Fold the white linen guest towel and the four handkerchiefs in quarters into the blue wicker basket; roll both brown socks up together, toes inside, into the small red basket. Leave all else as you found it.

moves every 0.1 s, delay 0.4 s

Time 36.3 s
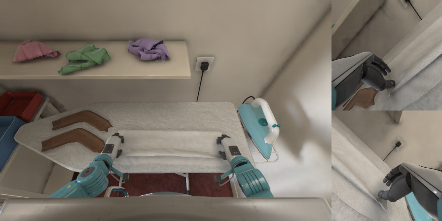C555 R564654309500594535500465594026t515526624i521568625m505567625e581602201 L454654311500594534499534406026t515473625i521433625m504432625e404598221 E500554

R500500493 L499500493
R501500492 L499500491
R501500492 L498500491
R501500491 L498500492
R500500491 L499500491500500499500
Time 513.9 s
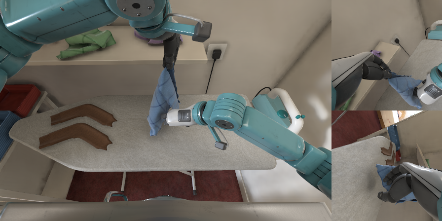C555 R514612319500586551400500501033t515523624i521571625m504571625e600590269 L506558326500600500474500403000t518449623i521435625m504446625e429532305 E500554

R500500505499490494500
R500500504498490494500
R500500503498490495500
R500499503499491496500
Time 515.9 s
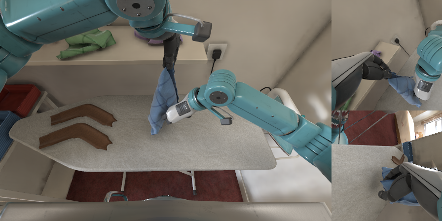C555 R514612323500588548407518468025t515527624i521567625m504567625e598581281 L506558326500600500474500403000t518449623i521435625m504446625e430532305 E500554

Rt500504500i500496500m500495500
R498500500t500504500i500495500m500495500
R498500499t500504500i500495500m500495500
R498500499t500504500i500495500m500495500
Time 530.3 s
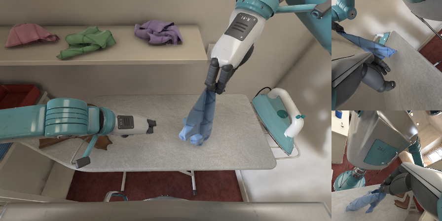C555 R533557306500600500429500430000t514539625i521549625m505549627e601544297 L483604304500594534401506485031t515476624i521430626m504430625e388562274 E500554

R494499505500512500500 L500501499501502501500
R494499506500513500500 L500502498501502501500
R494498506501514501500 L501502499502502501500
R494498505501514501500 L501502499502503501500
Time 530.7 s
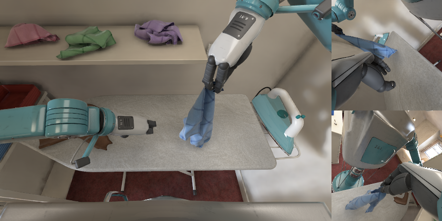C555 R532557307500600500423500437000t514539625i521549625m505549627e602543296 L483604304500594535401505486031t515476624i521430626m504430625e388562274 E500554

R494499506500514500500 L501502498501503501500
R493499506500514500500 L501502499501502501500
R493499506500514500500 L501501499501502501500
R494499506500514500500 L501501499501502501500
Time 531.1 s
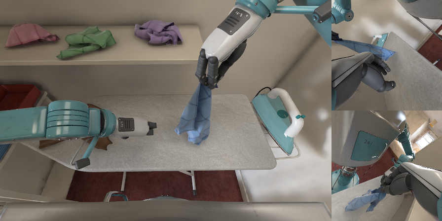C555 R530556309500600500413500451000t514540625i521549625m505549627e603543296 L483605303500593537401504489031t515476624i521430626m504430625e388563274 E500554

R494500505500514501500 L501502499501503501500
R494500505500514501500 L501502500501503501500
R494500506500514500500 L501501500502502501500
R493499506501514500500 L501502499502502501500
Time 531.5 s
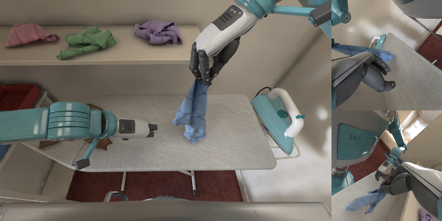C555 R527555312500600500404500473000t514540625i521549625m505549627e604542295 L484606303500592539400503493031t515476624i521430626m504430625e389563274 E500554

R493499506501514500500 L502502499501502501500
R494500506500514500500e502494499 L502502500501502501500
R494500505500514500500 L502502500501502501500
R494500505500514500500 L502501500502502501500
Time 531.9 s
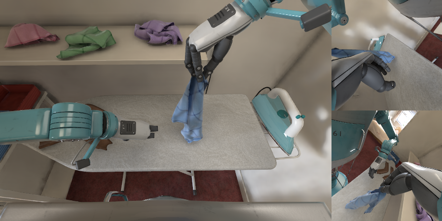C555 R524555314500600500400500494000t514540625i521549625m505549627e605541294 L484606303500591541400501497031t515476624i521430626m504430625e389563275 E500554

R493500505500514501500 L503501499502502501500
R493500506500514501500 L504502499501502500500
R494500506500514500500 L504502500501502501500
R494500506500514500500 L504502500502502501500
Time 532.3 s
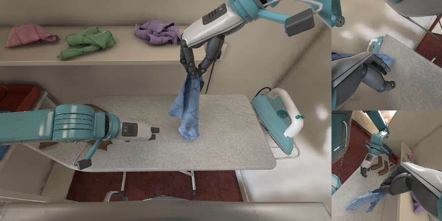C555 R521556317500600500401500515000t514540625i521549625m505549627e605539295 L485608303500591542400500500031t515476624i521430626m504430625e390563276 E500554

R494500505501514500500 L504501500502502501500
R494500505501514500500 L505502499501502501500
R494500506500514500500 L505502500501502501500
R494500506500514500500 L505502500501502501500
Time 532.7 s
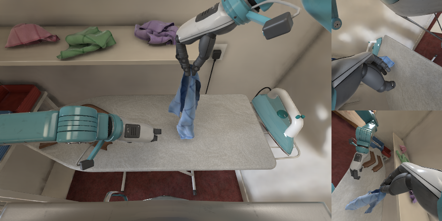C555 R518556319500600500407500536000t514540625i521549625m505549627e604538295 L487608302500590545400498503031t515476624i521430626m504430625e391564277 E500554

R494500505500513500500 L504501500502502501500
R495500503500511500500 L504501500
R496499503500508500500 L504501500501501500500
R498499502501506500500
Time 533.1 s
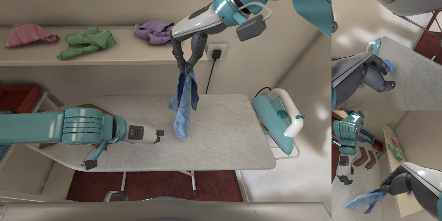C555 R515556322500600500416500555000t515540625i521549625m505549627e602536297 L489609302500589546400497506031t515476624i521430626m504430625e393566278 E500554

R499500501 L501500499
hold
hold
hold
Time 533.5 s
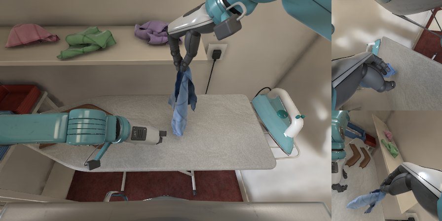C555 R513555324500600500425500567000t515540625i521549625m505549627e599534298 L490609303500588548400496508031t515476624i521430626m504430625e395567279 E500554

hold
hold
hold
hold
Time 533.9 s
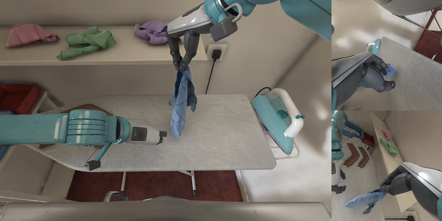C555 R513556324500600501427500568000t515540625i521549625m505549627e599534298 L491609302500588548400496508031t515476624i521430626m504430625e395567279 E500554

hold
hold
hold
hold
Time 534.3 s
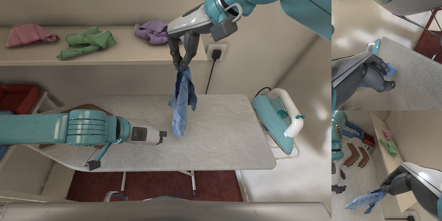C555 R513556324500600501426500568000t515540625i521549625m505549627e599534298 L491609302500588548400496508031t515476624i521430626m504430625e395567279 E500554

hold
hold
hold
hold
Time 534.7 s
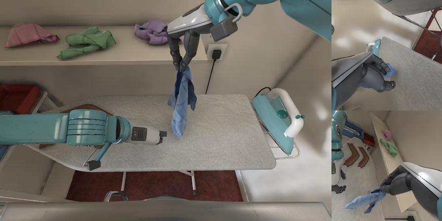C555 R513556324500600501426500568000t515540625i521549625m505549627e599534298 L491609302500588548400496508031t515476624i521430626m504430625e395567279 E500554

hold
hold
hold
hold
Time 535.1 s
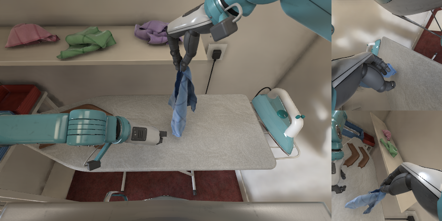C555 R513556324500600501426500568000t515540625i521549625m505549627e599534298 L491609302500588548400496508031t515476624i521430626m504430625e395567279 E500554

hold
hold
hold
hold
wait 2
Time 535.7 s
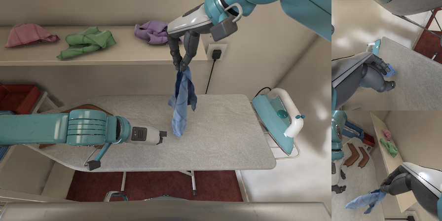C555 R513556324500600501426500568000t515540625i521549625m505549627e599534298 L491609302500588548400496508031t515476624i521430626m504430625e395567279 E500554

R499502500 L498501501
R498505500 L495502503
R497508500499499500500 L492502504500498499500
R496509500 L489503505
R494510500500499500500 L488504505500497499500
R493511500500498500500 L487504506500497498500
R492511500500498500500 L487503506500497498500
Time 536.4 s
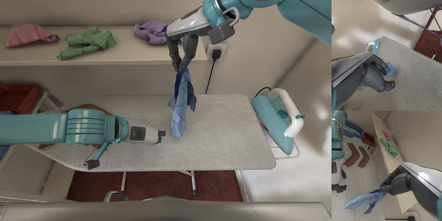C555 R513557324500600500426500568000t515540625i521549625m505549627e599534298 L490610303500588548400496508031t515476624i521430626m504430625e394566279 E500554

R491510501 L487503505500496498500
R490509500500499500500 L488503505500496498500
R490509500 L489503505500496498500
R489508500500499500500 L489503504500496498500
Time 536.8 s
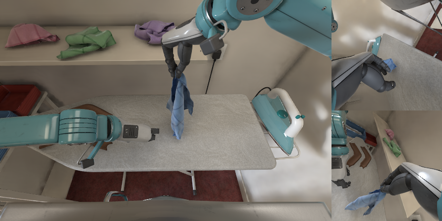C555 R511561324500600500425500566000t515540625i521549625m505549627e597537299 L485611305500588548400498504031t515476624i521430626m504430625e390565274 E500554

R488508500e490500504 L489503504500497498500
R486507501 L490502504500497498500
R485506500500499500500 L490502503500496498500
R485506500 L491502503500496498500
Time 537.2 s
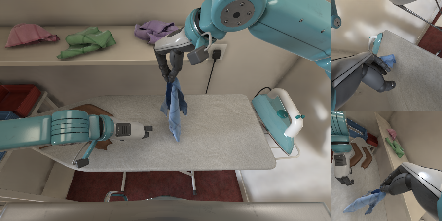C555 R506566324500600500424501565000t515540625i521549625m505549627e594539300 L479613308500588548400502497031t515476624i521430626m504430625e385564270 E500554

R485505500500499501500 L492502503500496498500
R485504500 L492502502500497498500
R487504500501499500500 L494502501500497498500
R489502500 L496501501
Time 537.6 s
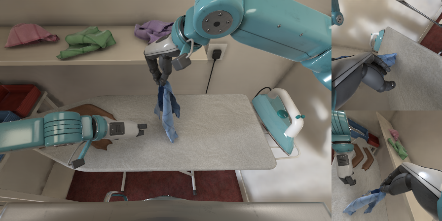C555 R501568324501600499423501564000t515540625i521549625m505549627e589540302 L475613309500588548400504493031t515476624i521430626m504430625e382562265 E500554

R493501500500500500500 L497500501500498500500
R496500500 L498500501500499500500
L500500500
R500500500
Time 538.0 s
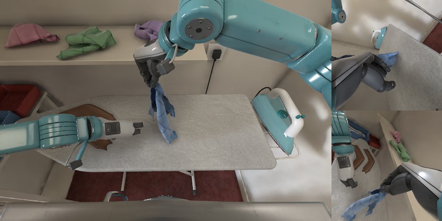C555 R494570324500600500422500562000t515540625i521549625m505549627e584541304 L471614310501588548401508487031t515476624i521430626m504430625e380561262 E500554

hold
hold
hold
hold
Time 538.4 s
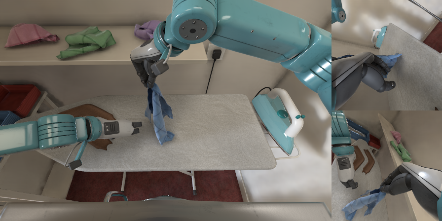C555 R492571324500600500422500563000t515540625i521549625m505549627e582541304 L471614310500588548401508486031t515476624i521430626m504430625e380561261 E500554

hold
hold
hold
hold
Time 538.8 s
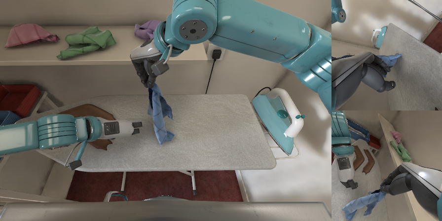C555 R492571324500600500422500563000t515540625i521549625m505549627e582541304 L471614310500588548401508486031t515476624i521430626m504430625e380561261 E500554

hold
hold
hold
hold
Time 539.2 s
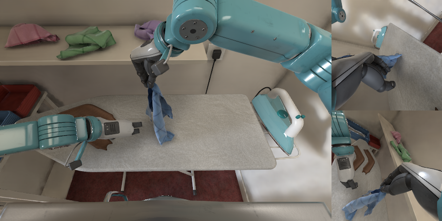C555 R492571324500600500422500563000t515540625i521549625m505549627e582541304 L471614310500588548401508486031t515476624i521430626m504430625e380561261 E500554

hold
hold
hold
hold
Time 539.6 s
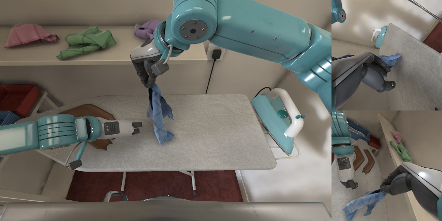C555 R492571324500600500422500563000t515540625i521549625m505549627e582541304 L471614310500588548401508486031t515476624i521430626m504430625e380561261 E500554

hold
hold
hold
hold
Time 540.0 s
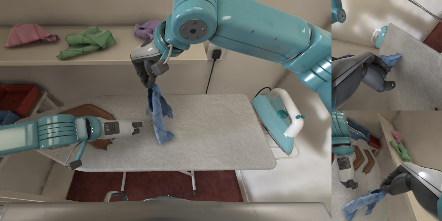C555 R492571324500600500422500563000t515540625i521549625m505549627e582541304 L471614310500588548401508486031t515476624i521430626m504430625e380561261 E500554

hold
hold
hold
hold
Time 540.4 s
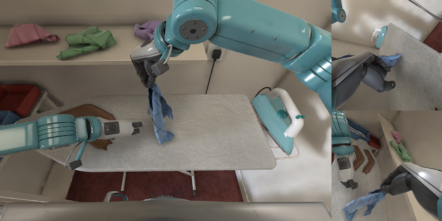C555 R492571324500600500422500563000t515540625i521549625m505549627e582541304 L471614310500588548401508486031t515476624i521430626m504430625e380561261 E500554

hold
hold
hold
hold
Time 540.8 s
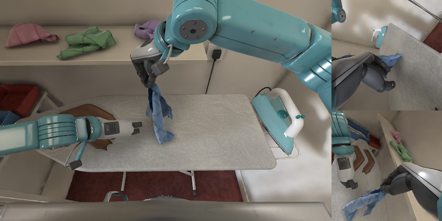C555 R492571324500600500422500563000t515540625i521549625m505549627e582541304 L471614310500588548401508486031t515476624i521430626m504430625e380561261 E500554

hold
hold
hold
hold
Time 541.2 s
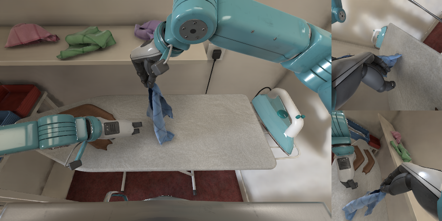C555 R492571324500600500422500563000t515540625i521549625m505549627e582541304 L471614310500588548401508486031t515476624i521430626m504430625e380561261 E500554

hold
hold
hold
hold
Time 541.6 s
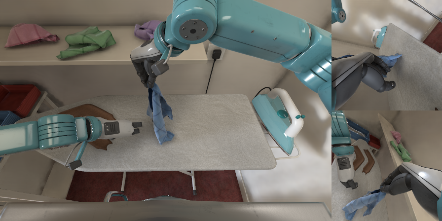C555 R492571324500600500422500563000t515540625i521549625m505549627e582541304 L471614310500588548401508486031t515476624i521430626m504430625e380561261 E500554

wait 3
R499500499 L499500500
R497500498 L498500499
R494500497500499500500 L496500499499500500500
R492500496 L495501499
R490500494 L494501499499500500500
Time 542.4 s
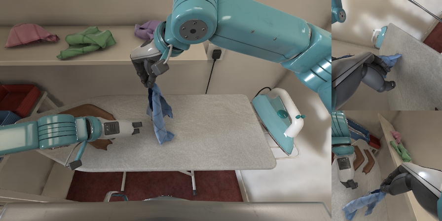C555 R492571324500600500422500563000t515540625i521549625m505549627e582541304 L471614310500588548401508486031t515476624i521430626m504430625e380561261 E500554

R489500493500499500500 L494501498
R489500493 L494501497498500500500
R489501494 L493501497
R489501494500499500500 L493501498
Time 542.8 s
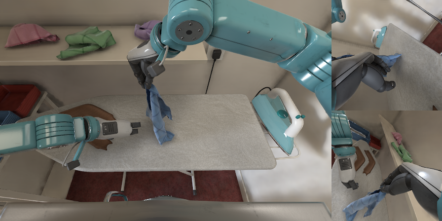C555 R490571323500600500421500562000t515540625i521549625m505549627e580541305 L469614310500588547401508486031t515476624i521430626m504430625e379560260 E500554

R489500493 L494501498499500499500
R490500494501499500500 L494501498
R492500495 L495501499499499500500
R494500497 L496501499
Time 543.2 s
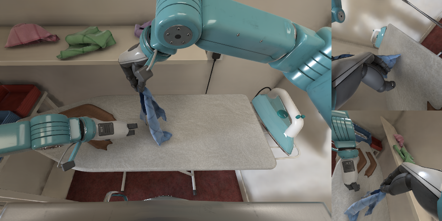C555 R486571320500600499421500561000t515540625i521549625m505549627e575541306 L467615309500589545401507486031t515476624i521430626m504430625e377558258 E500554

R496500498 L497500499499500500500
R498500499
hold
R500500500
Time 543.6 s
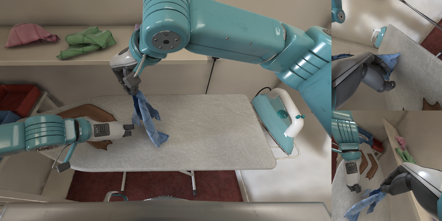C555 R481571317500600500420500560000t515540625i521549625m505549627e572540306 L464615308501590544401508485031t515476624i521430626m504430625e376556256 E500554

hold
hold
hold
hold
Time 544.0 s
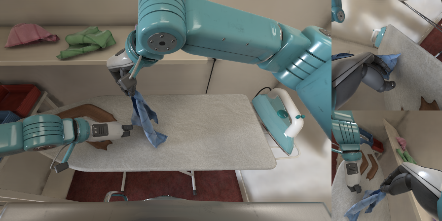C555 R480571317500600500420500560000t515540625i521549625m505549627e570540306 L463615307501590543401508485031t515476624i521430626m504430625e375556256 E500554

hold
hold
hold
hold
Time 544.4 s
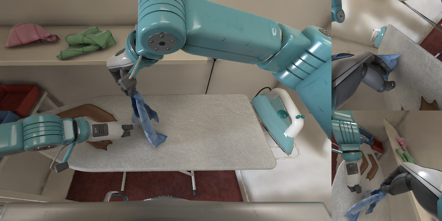C555 R480571317500600500420500560000t515540625i521549625m505549627e570540306 L463615307501590543401508485031t515476624i521430626m504430625e375556256 E500554

hold
hold
hold
hold
